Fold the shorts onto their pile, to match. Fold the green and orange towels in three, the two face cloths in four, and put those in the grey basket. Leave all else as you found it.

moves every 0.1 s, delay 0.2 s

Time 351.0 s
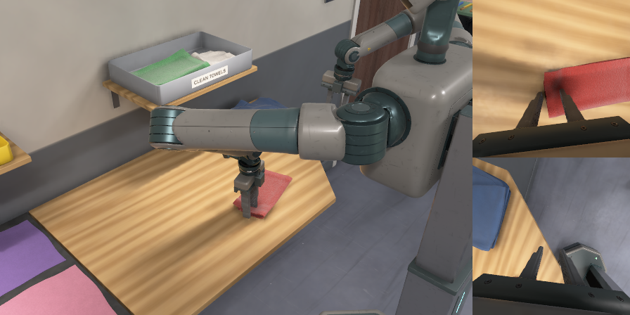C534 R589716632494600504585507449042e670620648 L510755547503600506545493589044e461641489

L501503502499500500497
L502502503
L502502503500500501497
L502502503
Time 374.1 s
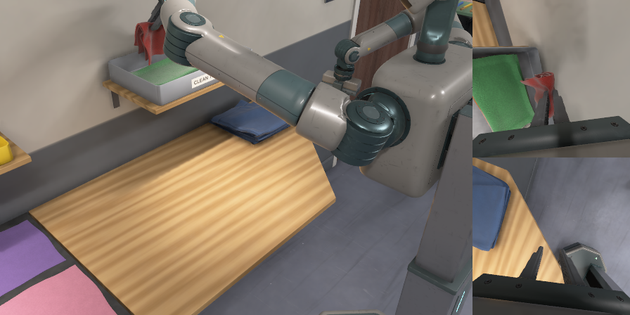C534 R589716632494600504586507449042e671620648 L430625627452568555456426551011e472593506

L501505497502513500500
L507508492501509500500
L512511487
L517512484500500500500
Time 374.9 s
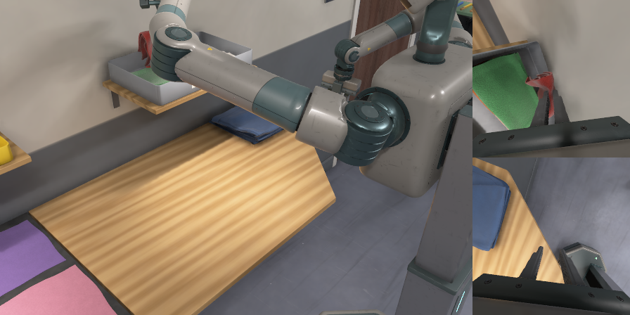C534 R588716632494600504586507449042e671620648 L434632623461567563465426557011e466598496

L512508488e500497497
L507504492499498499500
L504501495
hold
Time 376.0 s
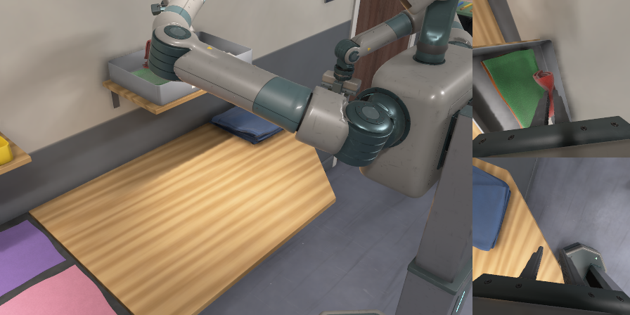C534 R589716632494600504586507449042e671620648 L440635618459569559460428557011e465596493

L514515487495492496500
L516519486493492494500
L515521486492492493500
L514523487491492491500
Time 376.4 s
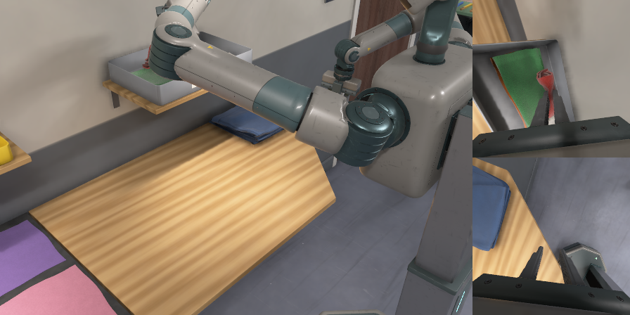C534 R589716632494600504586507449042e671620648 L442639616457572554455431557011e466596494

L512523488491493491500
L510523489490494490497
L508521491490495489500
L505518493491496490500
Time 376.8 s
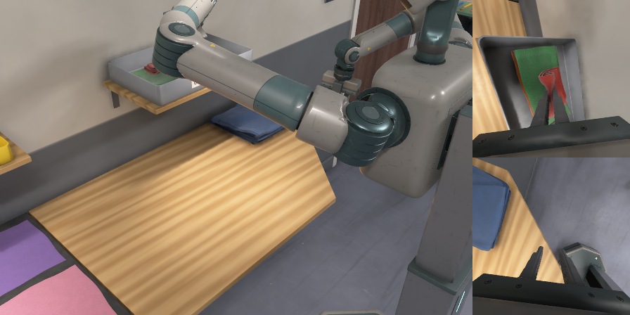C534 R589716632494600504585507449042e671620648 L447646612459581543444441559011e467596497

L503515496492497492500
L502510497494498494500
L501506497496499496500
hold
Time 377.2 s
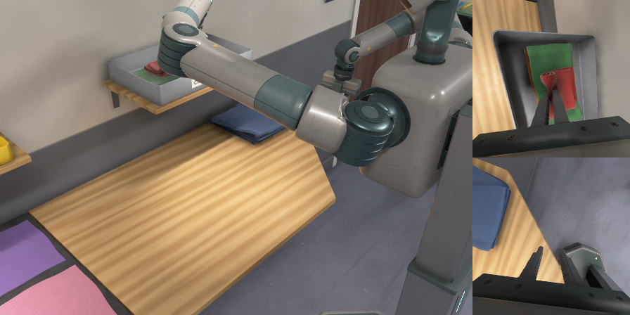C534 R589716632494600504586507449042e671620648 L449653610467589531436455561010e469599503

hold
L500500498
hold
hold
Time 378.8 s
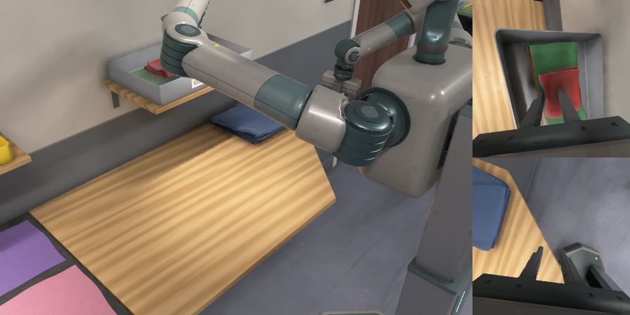C534 R589716632494600504586507449042e671620648 L450655609470591528433459562039e469599505

L514488486
L516484485
L517475484
L517468484500500500503
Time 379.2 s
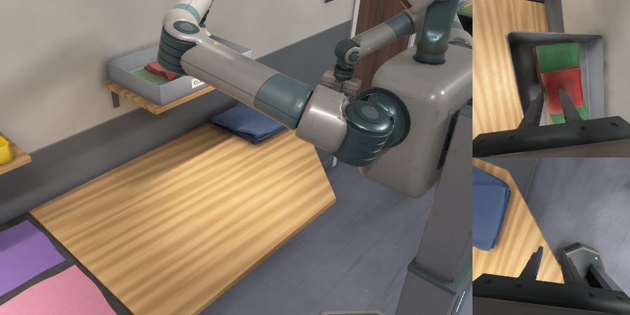C534 R589716632494600504586507449042e671620648 L453652606470591528434459563039e469597502

L519461482e504477490
L519460482
L515470485
L508484491
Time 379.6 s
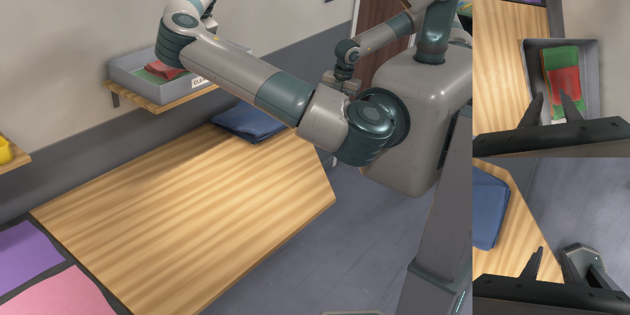C534 R589716632494600504586507449042e671620648 L459642600470591528434459562042e469591498

hold
hold
L500499499
hold
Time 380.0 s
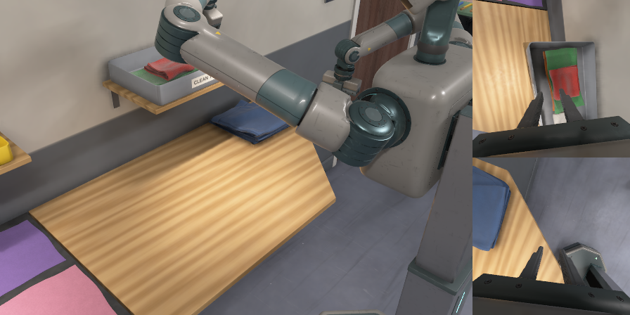C534 R589716632494600504585507449042e671620648 L462636598470591528434459562042e469586495

hold
hold
L501498498
hold
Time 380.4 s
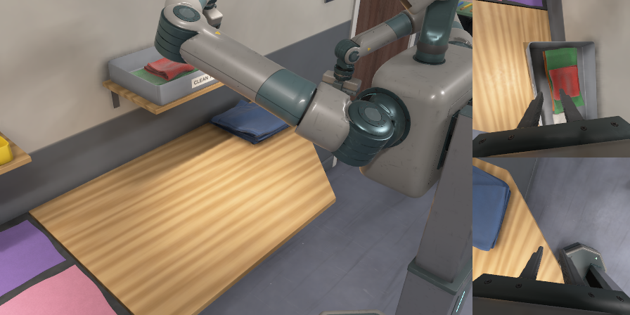C534 R589716632494600504586507449042e671620648 L462636598470591528434459563042e470586495

hold
L507499491499500499500
L515499483499500498500
L524498470497500497500
L529499460496500495500e495495478
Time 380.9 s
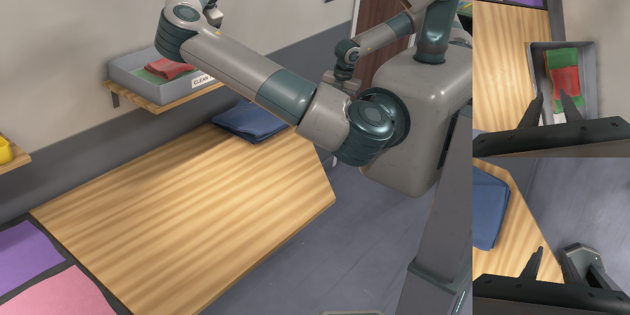C534 R589716632494600504586507449042e671620648 L463636597470592527433460563042e470586495

L531499453496500495500e494494473
L531501450496500494500e493496470
L528506449495500494500e492500470
L524513449495500494500
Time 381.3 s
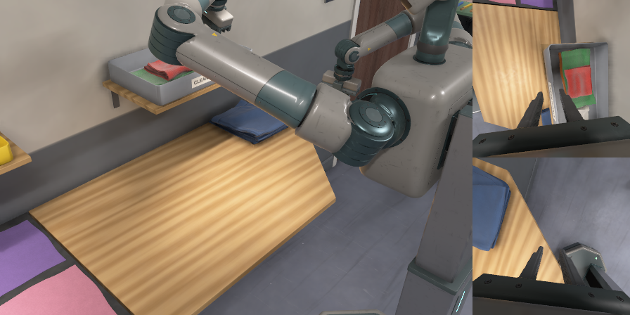C534 R589716632494600504586507449042e671620648 L472635584474594524432465564042e468584487

L520523451494500494500
L516531454495500495500
L513538457495500495500
L511541459496500495500
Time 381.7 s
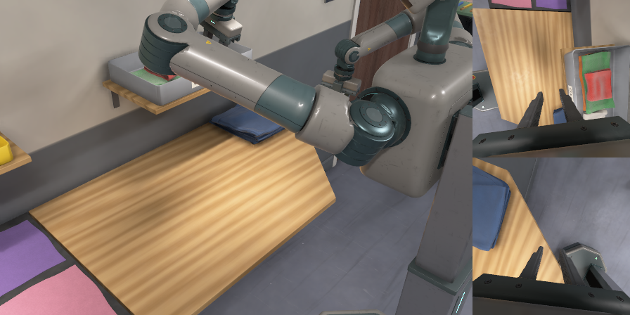C534 R589716632494600504585507449042e671620648 L479640567480596519430473566042e464585476

L510542460496500495500e491521474
L509543461496500496500
L509543462496500496500
L509543462497500496500
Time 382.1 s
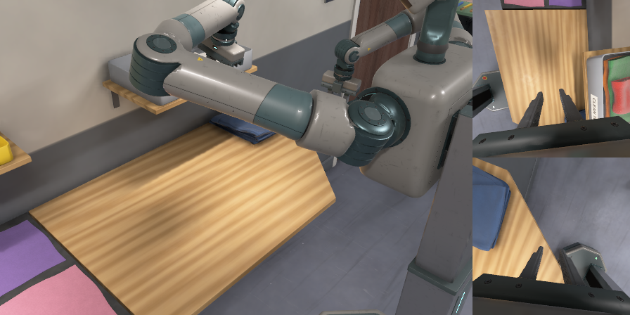C534 R588716632494600504586507449042e670620648 L482654554485598514429479567042e460592467

L508544462497500496500
L507544463497500496500
L507544464497500497500
L507545464497500497500
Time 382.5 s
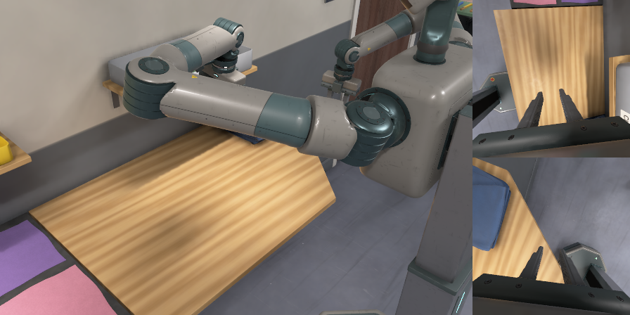C534 R588716632494600504586507449042e671620648 L485670541489599510428485568042e458600458

L506546465497500497500e498525476
L505545467498500497500
L503540472498500498500
L503533478
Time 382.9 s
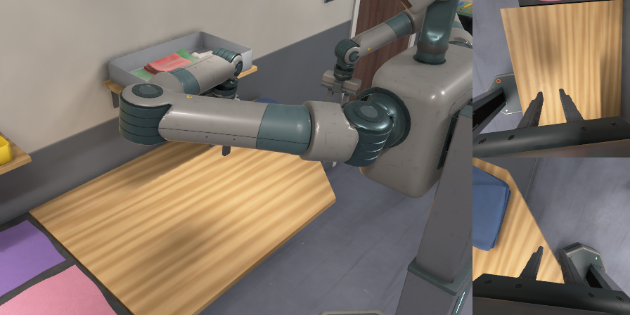C534 R588716632494600504586507449042e671620648 L486685530492599507427490568042e456610449

L502524484499500499500
L502516489499500499500
L501509494
hold
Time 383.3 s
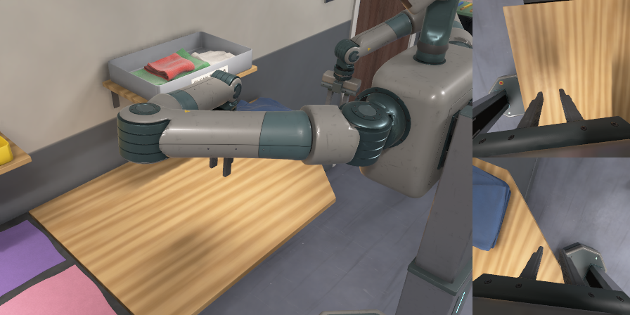C534 R588716632494600504586507449042e670620648 L487696522494600505427492568042e456616443

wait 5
L500500500
hold
hold
hold
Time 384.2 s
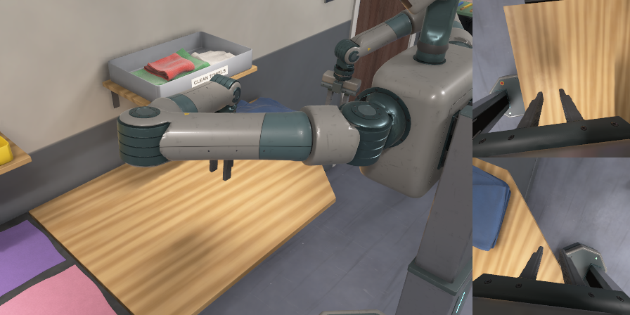C534 R588716632494600504586507449042e670620648 L487698522494600505427493568042e456618442

B501500500
B508501500
B520503499
L499500501 B533505499
B538506499
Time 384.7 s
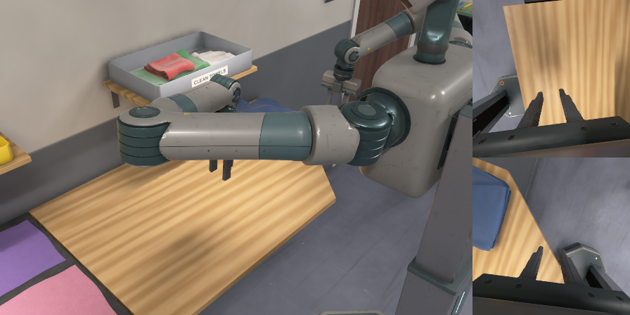C534 R588716632494600504585508449042e670620649 L486698522494600505427492568042e455618442

B536506499
B525504499
hold
hold
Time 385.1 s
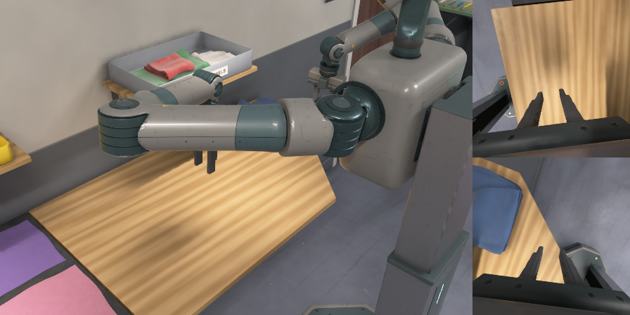C534 R575717641494600504585507448042e658620657 L473699532495600504427493568042e443618451

hold
hold
hold
hold
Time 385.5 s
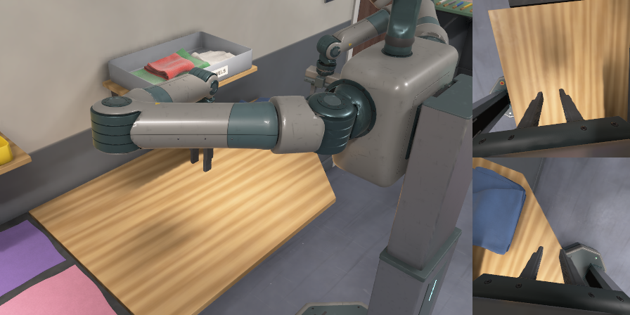C534 R575715641493600504585508448042e657620658 L473698532494600505428492569042e441618452

hold
R502498498500500500500
hold
hold
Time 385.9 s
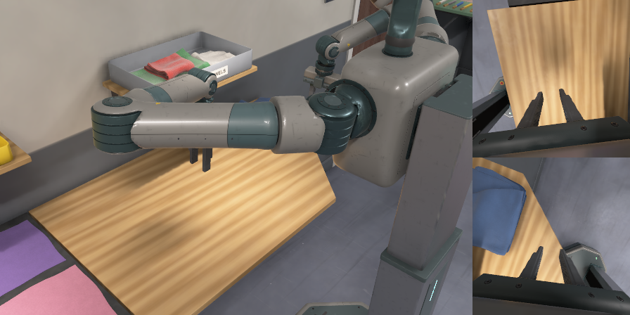C534 R574716642494600504585507448042e656620658 L472699533495600505428493569042e441618453

hold
hold
R497491497
R494480494501501501500
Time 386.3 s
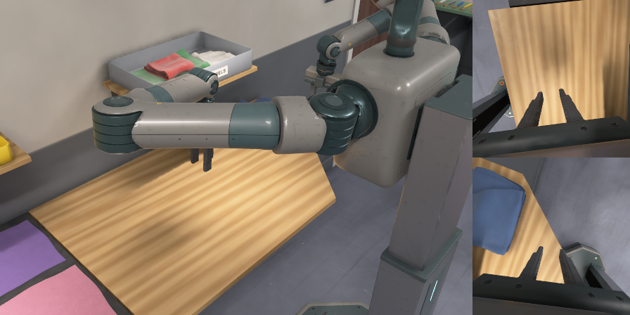C534 R575716642494600504585507448042e657620658 L472698532494600505428493569042e441618453

R489465490501502502500
R484454488501502502500
R480448488501502502500e485476501
R478447488501502502500e480472500
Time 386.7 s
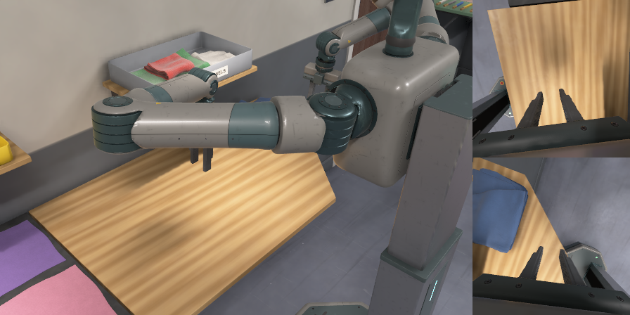C534 R573711641493600504585508448042e656618658 L472698533495600505428493569042e441618453

R476447488501503502500
R476448488501503502497
R475447489501502502500
R475448489501502502500
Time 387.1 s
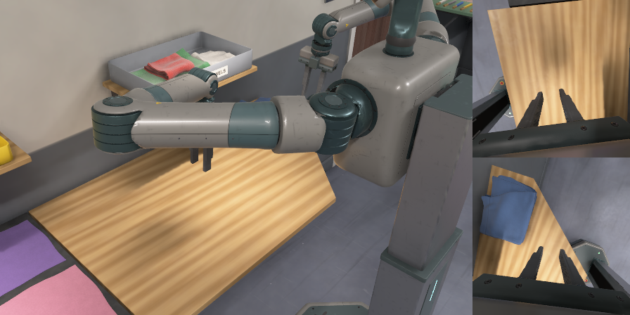C534 R565693637491599506583511445042e651609658 L472698532495600505428493569042e441618453

R474448490502503503500e474470495
R473449490503503504500e476468494
R472449491503503504500e476468493
R472449491503503504500e475470492
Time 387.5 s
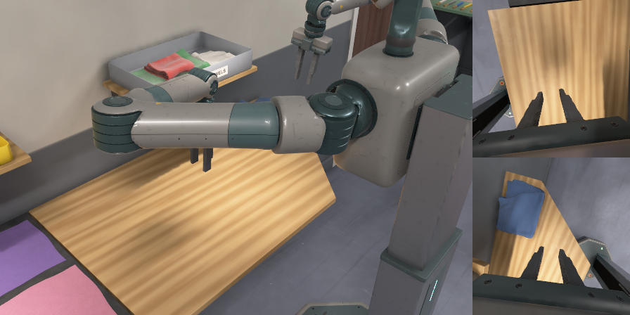C534 R556676634489599508581514443039e643600658 L472698532494600505428493569042e441618453

R471449492502504504500e473471490
R470450493502504504500e474473490
R467452494503504504500e473472489
R465455496503503504500e470474488
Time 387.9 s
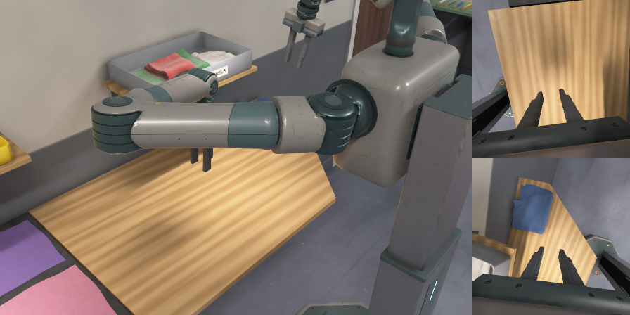C534 R546659631485598512578519441039e636589655 L472698532494600505428493569042e441618453

R460461500503504504500e466477488
R454468505502505503500e462482488
R450478511501505502500e457488489
R448484516501505501500
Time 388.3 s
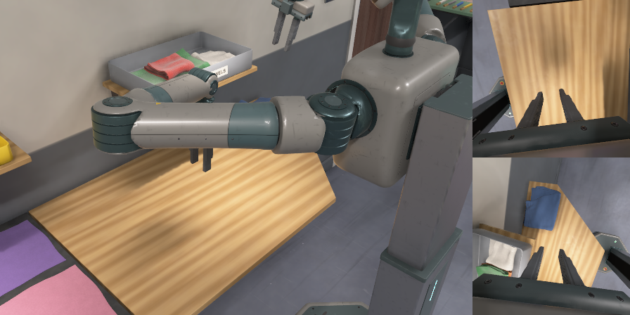C534 R534643631481597516574524438039e626580651 L472698532494600505428493569042e441618453

R448489520500504500500
R449492522500504499500
R449494525499504499500
R450497526498505499500
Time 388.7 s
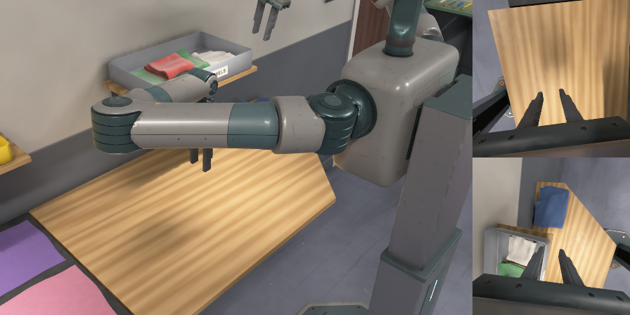C534 R517637636482597517570525434039e611576648 L472698532494600505428493569042e441618453

R451503528497504497500
R453510529495504495500
R456518528494504494500
R460524527493504493500
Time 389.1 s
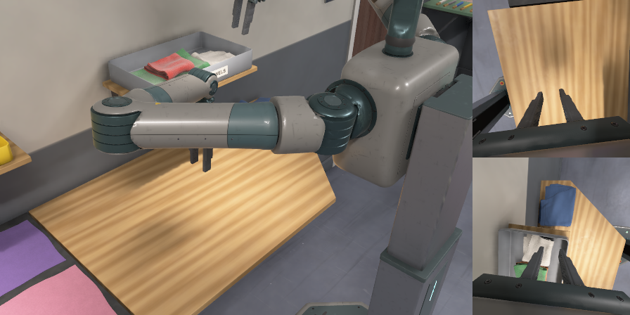C534 R499635645485598515568521429039e594578644 L472698532494600505428493569042e441618453

R469527522494503494500
R477527517496502496500
R487523510498500497500
R495518506498500498500
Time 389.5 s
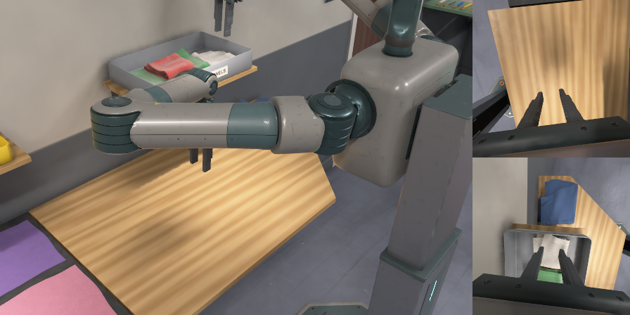C534 R485642655494600507566509425039e574587638 L472698532494600505428493569042e441618453

R500510503
hold
R501501500
hold
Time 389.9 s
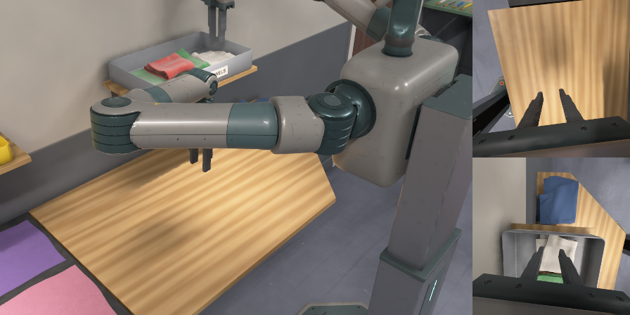C534 R481649657497600504566505425039e566592635 L472698532495600505428493569042e441618453

hold
hold
hold
R503499500
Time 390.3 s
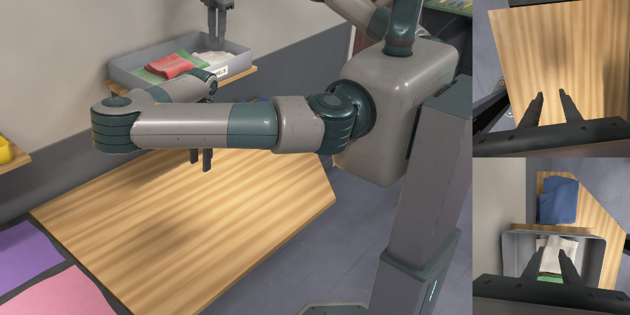C534 R481650658497600504566505425039e566593635 L472698532495600505428493569042e441618453

R504499501
R505499501
hold
hold
hold
